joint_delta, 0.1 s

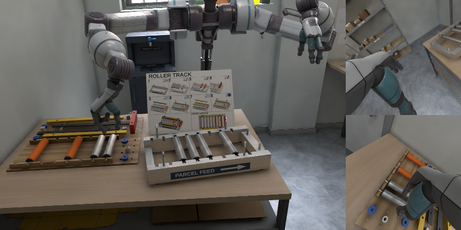R joints 115 59 -111 86 71 -86 119, 744 -516 982, 0 20 -98, 2 -98 -20, 21, tips 22 30 153, 22 87 155, 9 54 93. L joints 37 69 5 135 66 -94 40, 524 378 1180, 0 0 -100, -100 0 0, 119, tips 21 14 152, 30 -130 154, 6 -130 154. Torso joints 511. Base. Camera 1812 -271 1512, -91 1 -42, 4 100 -5

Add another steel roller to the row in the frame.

R486532493491483532483499t500499500i500500500m500500500 L503501498501500499501500t500500500i500500500m500500500 B500500500
